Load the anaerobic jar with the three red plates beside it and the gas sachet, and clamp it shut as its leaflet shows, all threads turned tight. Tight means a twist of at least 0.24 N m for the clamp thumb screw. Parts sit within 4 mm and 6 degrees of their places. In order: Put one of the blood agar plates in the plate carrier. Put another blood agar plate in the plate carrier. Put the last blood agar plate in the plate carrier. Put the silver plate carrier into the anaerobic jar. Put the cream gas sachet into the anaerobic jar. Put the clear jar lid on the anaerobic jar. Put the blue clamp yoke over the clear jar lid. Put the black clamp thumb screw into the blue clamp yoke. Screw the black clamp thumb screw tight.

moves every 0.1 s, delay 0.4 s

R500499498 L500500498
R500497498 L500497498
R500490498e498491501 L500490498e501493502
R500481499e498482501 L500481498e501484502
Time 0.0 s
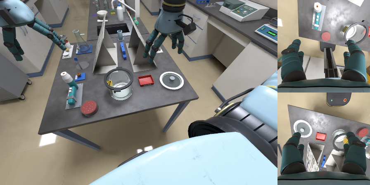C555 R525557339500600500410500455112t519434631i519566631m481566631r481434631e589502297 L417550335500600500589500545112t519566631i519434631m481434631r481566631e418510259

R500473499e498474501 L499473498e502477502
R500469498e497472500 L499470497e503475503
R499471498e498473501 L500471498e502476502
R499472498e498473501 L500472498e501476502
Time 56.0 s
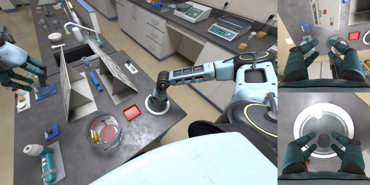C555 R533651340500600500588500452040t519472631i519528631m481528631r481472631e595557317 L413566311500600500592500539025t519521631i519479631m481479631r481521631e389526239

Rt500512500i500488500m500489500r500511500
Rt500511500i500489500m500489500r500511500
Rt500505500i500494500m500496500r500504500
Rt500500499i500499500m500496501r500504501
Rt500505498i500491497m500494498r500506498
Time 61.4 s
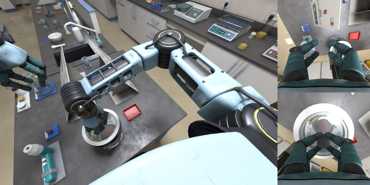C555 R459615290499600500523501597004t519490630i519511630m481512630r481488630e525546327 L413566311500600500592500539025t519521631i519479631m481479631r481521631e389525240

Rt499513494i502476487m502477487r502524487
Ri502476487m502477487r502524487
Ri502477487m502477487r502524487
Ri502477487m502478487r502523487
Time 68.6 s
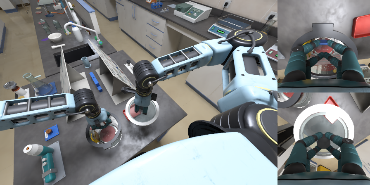C555 R506612310499600500523500597004t519490630i519511630m481512629r481488630e581546326 L456631297500600500593500538013t518514630i519485631m481496627r481505627e397548258

Ri503476486m503476486r503525485
Ri503476486m503476486r503525485
Ri503476486m503476486r503525485
Ri503475486m503476486r503525485 Lt500479489i499533481m500523485r500477485
Ri503475486m503476486r503525485 L500499499t500492497i500512495m500508496r500492496
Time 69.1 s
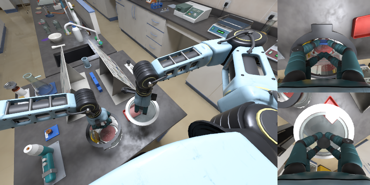C555 R506612310499600500523500597004t519490630i519511630m481512629r481488630e580546326 L456631298500600500593500538013t518514630i519485631m481496627r481505627e397548258

Ri503476486m503476486r503525485 L500498499t500501500i500499500m500499500r500501500
Ri503476486m503476486r503525485 Lt500503500i500497500m500497500r500503500
Ri503476486m503476486r503525485 Lt500505500i500495500m500495500r500504500
Ri503476486m503476486r503525485 Lt500506500i500495500m500490502r500509502
Ri503475486m503476486r503525485 L500497498t500503500i500497500m500489502r500510502
Ri503475486m503476486r503525485 L501493495i500499500m500490502r500509502
Ri503476486m503476486r503525485 L503487492i500501500m500494502
Ri503476486m503476486r503525485 L504480490m500496501r500504501
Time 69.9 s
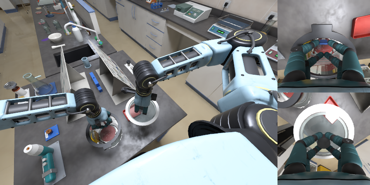C555 R506612310499600500523500597004t519490630i519511630m481512629r481488630e580546326 L456631298500600500593500538020t518518631i519481631m481492628r481509628e397547258

Ri503476486m503476486r503525485 L503474491m500498501
Ri503476486m503476486r503525485 L502473493
Ri503476486m503476486r503526485 L501476496
Ri503476486m503476486r503526485 L500484497
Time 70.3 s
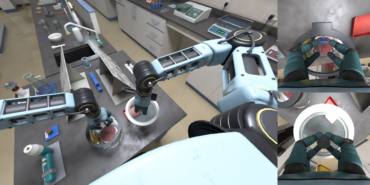C555 R506612310499600500523500597004t519490630i519511630m481512629r481488630e580546326 L456629297500600500593500538026t518521631i519478631m481481630r481518630e397546257

Ri503476486m503476486r503526485
Ri503476486m503476486r503525485 L500498499
Ri503476486m503476486r503525485
Ri503476486m503476486r503525485
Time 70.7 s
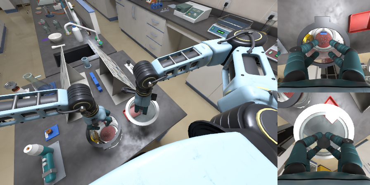C555 R506612310499600500523500597004t519490630i519511630m481512629r481488630e580546326 L457620295500600501593500538025t518521631i519479631m481479631r481521631e395542256

Ri503476486m503476486r503526485 L499498498
Ri503476486m503476486r503526485 L491492494
R498498498i503476486m503476486r503526485 L481484489
R488497494500499500500i503476486m503476486r503526485 L470475483
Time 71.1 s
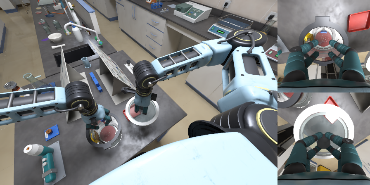C555 R506612310499600500523500597004t519490630i519511630m481512629r481488630e580546326 L457618294500600500593500538025t518521631i519479631m481479631r481521631e395541255

R476496488500498500500i503476486m503476486r503525485 L462468479
R462494482500495500500i503476486m503476486r503525485 L454461476
R451492478500493499500i503476486m503476486r503525485e439492514 L449456473
R441489475500491500500i503476486m503476486r503526485 L446454471e481490435
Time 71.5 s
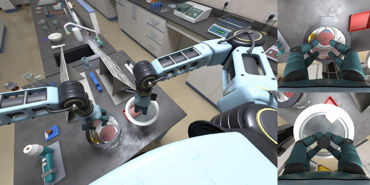C555 R505612310498600500523500597004t519490630i519511630m481512629r481488630e580546326 L453615292500600500593500538025t518521631i519479631m481479631r481521631e393540252

R436488472500489500500i503476486m503476486r503526485 L446453471
R434487470500488500500t498513494i503476486m503476486r503526485 L447454471
R436489471500489500500i503476486m503476486r503526485 L450457472
R443492474500491501500i503476486m503476486r503526485 L456464476
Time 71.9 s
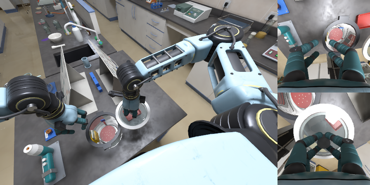C555 R492610305500600500517500599004t519490630i519511630m481512629r481488630e566544331 L437600285500600501593499538025t518521631i519479631m481479631r481521631e383536234

R452496478500493501500i503476486m503476486r503525485 L463471480
R465502484500495501500i503476486m503476486r503525485 L472482485
R477506490500496501500i503476486m503476486r503526485 L480490489
R489505495i503476486m503476486r503526485 L489496494
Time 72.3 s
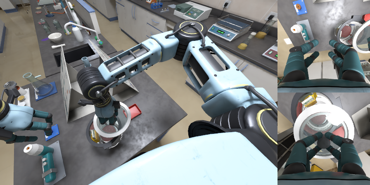C555 R469606296501600500504500600004t519490630i519511630m481512629r481488630e540542331 L419585275501600501593499538025t518521631i519479631m481479631r481521631e380536212

Ri503476486m503476486r503526485
Ri503476486m503476486r503526485
Ri504476486m503476486r503526485 L502500499
Ri504476486m503476486r503526485
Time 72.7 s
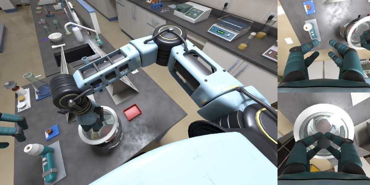C555 R457607290501600500498500600004t519490630i519511630m481512629r481488630e525543326 L409579270501600501593499538025t518521631i519479631m481479631r481521631e380538201

Ri504476486m503476486r503526485
Ri504476486m503476486r503526485
R502499500i504476486m503476486r503526484 L502499499
R503499500i504476486m503476486r503526484 L503499500
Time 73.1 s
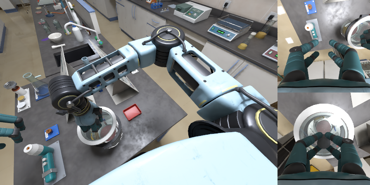C555 R456608290500600500497500600004t519490630i519511630m481512629r481488630e523543325 L408579270500600500593500538025t518521631i519479631m481479631r481521631e380539200

Ri504476486m503476486r503526485
Ri504476486m503476486r503526485 L503499500
Ri504475486m503476486r503526485
Ri504475486m504476486r503526484
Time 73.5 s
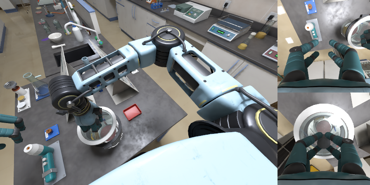C555 R456608290500600500497500600004t519490630i519511630m481512629r481488630e523543326 L408579270500600500593500538025t518521631i519479631m481479631r481521631e380539200

Ri504476486m504476486r503526485
R504504500500500501500i504476486m504476486r503526485
R508514500500500502500i504476486m504476486r503526485 L502499499
R510522500i504476486m504476486r503526485
R510525500500500502500i504476486m504476486r504526485
R507522500i504476486m504476486r504526484
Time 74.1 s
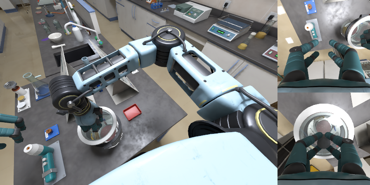C555 R456608290500600500497500600004t519490630i519511630m481512629r481488630e524543326 L408579270500600500593500538025t518521631i519479631m481479631r481521631e380539201

R505518500i504476486m504476486r504526484
R503513499i504476486m504476486r504526485
R502510499i504475486m504476486r504526485
R501507499i504475486m504475486r504526485
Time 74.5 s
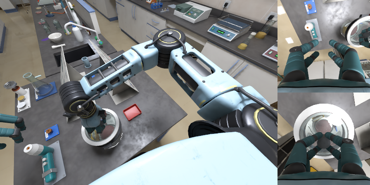C555 R459614290498600500497500600004t519490630i519511630m481512629r481488630e526546327 L408579270500600500593500538025t518521631i519479631m481479631r481521631e380539201

Ri504475486m504476486r504526484
Ri504476486m504476486r504526485
Ri504476486m504476486r504526485
Ri504476486m504476486r504526485
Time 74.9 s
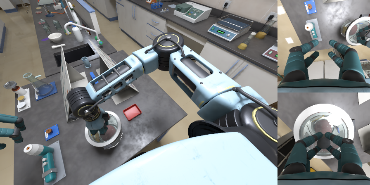C555 R460620290498600500497500600004t519490630i519511630m481512629r481488630e526549327 L408579270500600500593500538025t518521631i519479631m481479631r481521631e380539200

Ri504475486m504475486r504526485
Rt499507497i502487494m502487494r502514493 Lt500508500i500492500m500492500r500508500
Rt500501500i500501500m500501500r500501500
Rt500498500i500502500m500502500r500498500 Li500493500m500493500
Rt500496500i500504500m500503500r500496500
R501499500t499488500i500511500m500510500r500489500
Rt499483501i500516500m500516501r500484501
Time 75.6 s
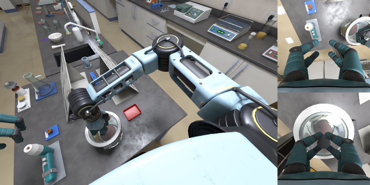C555 R459621290498600500497500600005t519490630i519511630m481512629r481488630e526549327 L408579270500600500593500538028t518523631i519478631m481478631r481522631e380539201

R501494500i500514500m500515501r500485501
R502487499t500495501i500506500m500505501r500494501
R503479499i500501500r500500501
R505473499t500501500r500502500
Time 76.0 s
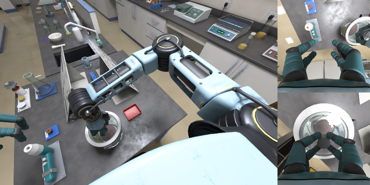C555 R459621290498600500497500600015t519484630i519516631m481517630r481484630e526549327 L408579270500600500593500538041t518529631i519471631m481471631r481528631e380539201

R512472497i500499500
R523474495500500499500
R533482493
R538490492500500498500
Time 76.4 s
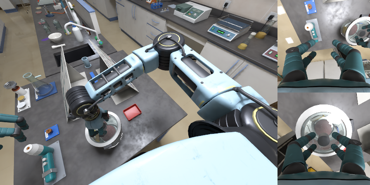C555 R459617290498600500497500600039t518473631i519528631m481528631r481472631e526548327 L408579270500600500593500538041t518529631i519471631m481471631r481529631e380539201

R534500492
R525508494500500498500
R515510496
R507507498
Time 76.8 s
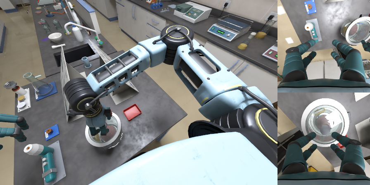C555 R466608289498600500497500600038t518473631i519527631m481527631r481473631e532543329 L408579270500600500593500538041t518529631i519471631m481471631r481529631e380539201

hold
hold
hold
hold
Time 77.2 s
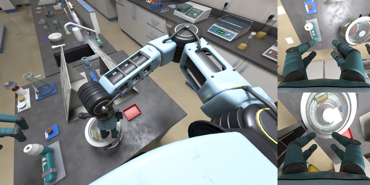C555 R475610287499600500497500600038t518473631i519527631m481527631r481473631e536543331 L408579270500600500593500538041t518529631i519471631m481471631r481529631e380539201

hold
B503499497
B512495487
B523489473
B534484460
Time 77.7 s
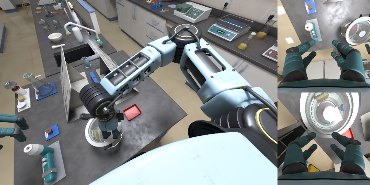C555 R475610287500600500497500600038t518473631i519527631m481527631r481473631e537544331 L408579270500600500593500538041t518529631i519471631m481471631r481529631e380539201

B541480452
B545478448
B545478448
B540480452
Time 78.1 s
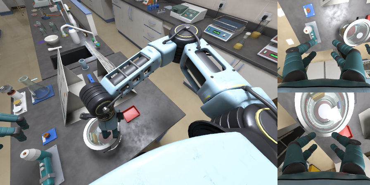C554 R476610288500600501497499600038t518473631i519527631m481527631r481473631e538544334 L408579271500600501593499538041t518529631i519471631m481471631r481529631e380539204

B532484461
B522489474
B510495488
hold
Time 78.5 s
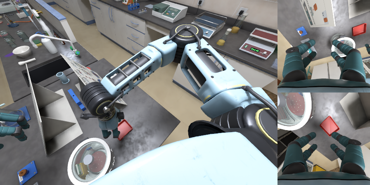C555 R476611287500600500497500600038t518473631i519527631m481527631r481473631e540544332 L409579270500600500593500538041t518529631i519471631m481471631r481529631e380538205

hold
hold
hold
hold
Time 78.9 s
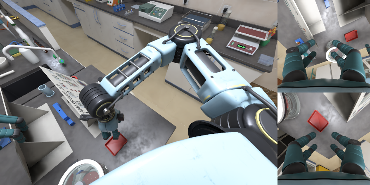C555 R476610285500600500497500600038t518473631i519527631m481527631r481473631e536543328 L409579269500600500593500538041t518529631i519471631m481471631r481529631e380539198

hold
hold
hold
hold
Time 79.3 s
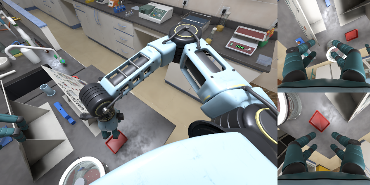C554 R475610287500600500497500600038t518473631i519527631m481527631r481473631e537544332 L408579270500600500593500538041t518529631i519471631m481471631r481529631e380539202

hold
hold
hold
R502487500 L498495509500499500500
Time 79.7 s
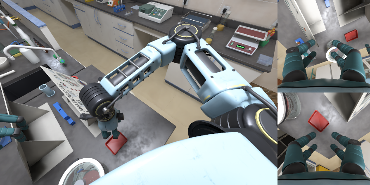C555 R475610287500600500497500600038t518473631i519527631m481527631r481473631e537544330 L408579270500600500593500538041t518529631i519471631m481471631r481529631e380539200

R502472499 L492491518500498500500
R501455499 L485492532500496500500
R501446500 L479497544500494500500
R501443500 L474507556500492501500
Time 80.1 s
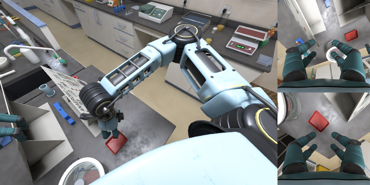C555 R475610287500600500497500600038t518473631i519527631m481527631r481473631e537544331 L408579270500600500593500538041t518529631i519471631m481471631r481529631e380539201

R502447500 L471517563501490501500e504493549
R502457499 L470529564501488501500e507497551
R501467499 L471538561502487501500
R501481499 L474548555502486502500
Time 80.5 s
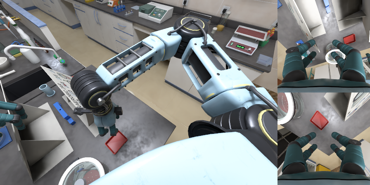C555 R475597287499600500497500600038t518473631i519527631m481527631r481473631e538538330 L403577280501600499591500542041t518529631i519471631m481471631r481529631e380536209

R501491499 L477556549502486502500
L480563541502487502500
L484568533502487501500
L488570524502488502500
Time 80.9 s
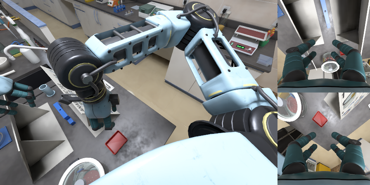C555 R475581286500600500497500600038t518473631i519527631m481527631r481473631e539531329 L393585302501600498584500554041t518529631i519471631m481471631r481529631e382535227

L493569516502490502500
L496561509502492501500
L498550505501494501500
L500536502
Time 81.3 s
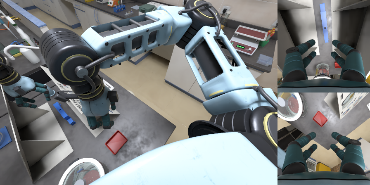C555 R475579286500600500497500600038t518473631i519527631m481527631r481473631e539530328 L385606317501600498575500567041t518529631i519471631m481471631r481529631e386542242

L501525500501498501500
L502514499
hold
hold
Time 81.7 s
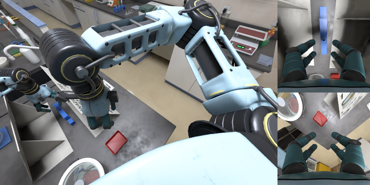C555 R475579286500600500497500600038t518473631i519527631m481527631r481473631e539530328 L382628322501600499567500574041t518529631i519471631m481471631r481529631e390553249

hold
L501508497
L500517496501499500500
L501521497
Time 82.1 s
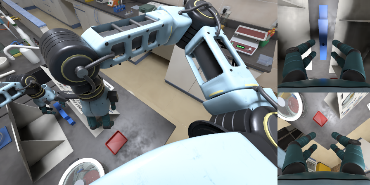C555 R475579286500600500497500600038t518473631i519527631m481527631r481473631e539530328 L382635323500600499566500575041t518529631i519471631m481471631r481529631e392556250

L501519498
L501512499
hold
hold
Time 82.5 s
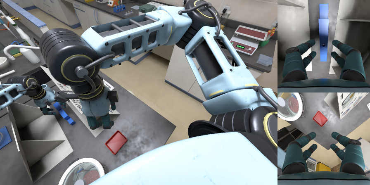C555 R475579286500600500497500600038t518473631i519527631m481527631r481473631e539530328 L382638322500600500565500576041t518529631i519471631m481471631r481529631e391557250

hold
Lt500495500i500506500m500506500r500495500
Lt500489500i500512500m500512500r500489500
Lt500488500i500512500m500512500r500489500
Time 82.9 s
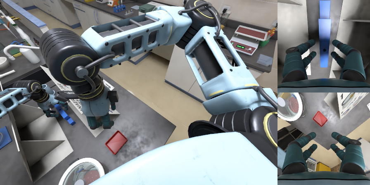C555 R475579286500600500497500600038t518473631i519527631m481527631r481473631e539530328 L382643322500600500565500576041t518529631i519471631m481471631r481529631e393560251

Lt500495500i500505500m500505500r500495500
Lt500494498i500510496m500510496r500490497
Lt500485493i500525488m500525488r500476489
Lt500475487i500537477m500537477r500463478
Lt500475486i500537476m500537476r500463476
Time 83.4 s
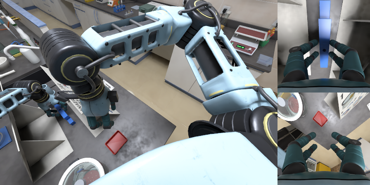C555 R475579286500600500497500600038t518473631i519527631m481527631r481473631e539530328 L382643322500600500565500576023t518520631i519480631m481480631r481520631e392560251

L502497499t500476487r500464477
L502492499t500477488
L502484497
L502474493e492483492
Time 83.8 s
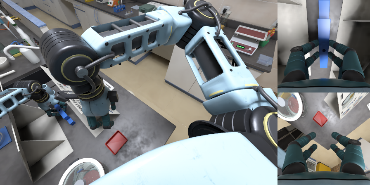C555 R475579286500600500497500600038t518473631i519527631m481527631r481473631e539530328 L382643322500600500565500576017t518517630i519483630m481483630r481517630e393560251

L503465488
L507455484
L511446481
L517438480499500500500
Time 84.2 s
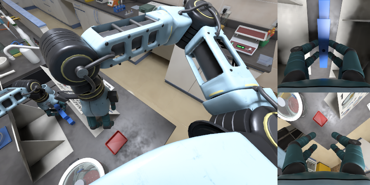C555 R475579286500600500497500600038t518473631i519527631m481527631r481473631e539530328 L382641322500600501565500576017t518516629i519483630m481483630r481517630e392559250

L522434480
L528432482
L533433485
L538434488
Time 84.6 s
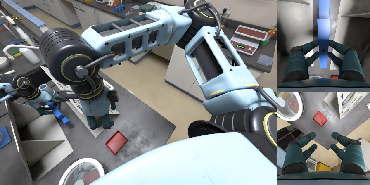C555 R475579286500600500497500600038t518473631i519527631m481527631r481473631e539530328 L384627317500600501565499576017t518516629i519483630m481483630r481517630e387550243

L541436490e504474498
L544438492e508472506
L548440496
L552443500
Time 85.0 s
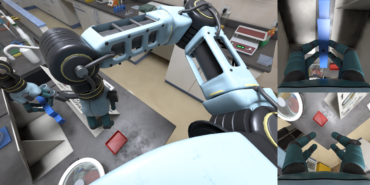C555 R475579286500600500497500600038t518473631i519527631m481527631r481473631e539530328 L391607312499600501565499576017t518516629i519483630m481483630r481517630e383541235

L554447504
L553455509
L550464515
L542478521
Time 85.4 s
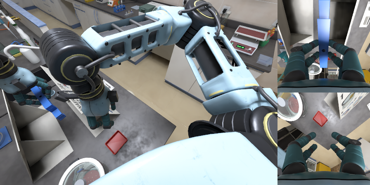C555 R475579286500600500497500600038t518473631i519527631m481527631r481473631e539530328 L407583308500600501565500576017t518516629i519483630m481483630r481517630e385531235

L533491524
L521502522500500500500
L512507518
L505506510
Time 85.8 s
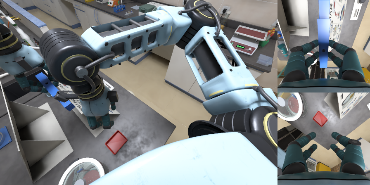C555 R475579286500600500497500600038t518473631i519527631m481527631r481473631e539530328 L424567311500600500565500576017t518516629i519483630m481483630r481517630e392524243

hold
hold
hold
hold
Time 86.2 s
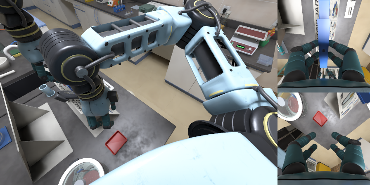C555 R475579286500600500497500600038t518473631i519527631m481527631r481473631e539530328 L433566319499600499565501576017t518516629i519483630m481483630r481517630e399522252

hold
B500500505
B499500514
B499499524
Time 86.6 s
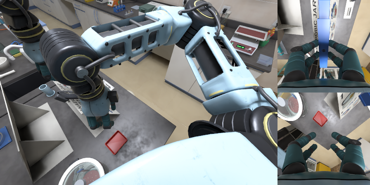C555 R475579286500600500497500600038t518473631i519527631m481527631r481473631e539530328 L434567320500600500565500576017t518516629i519483630m481483630r481517630e400523253

B499499533
L500499498 B498499542
B497499550
B497498557
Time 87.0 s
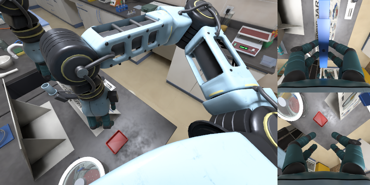C555 R475579286500600500497500600038t518473631i519527631m481527631r481473631e539530327 L434567320499600500565501576017t518516629i519483630m481483630r481517630e400523253

B497498564
B497498570
B497498575
B497498578
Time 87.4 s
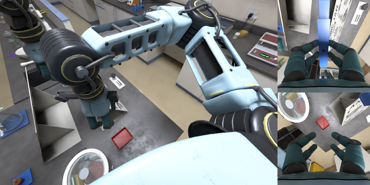C555 R475579286500600500497500600038t518473631i519527631m481527631r481473631e541530327 L434567320500600500565500576017t518516629i519483630m481483630r481517630e400523255

B497498580
B496498582
B496498582
B496498580
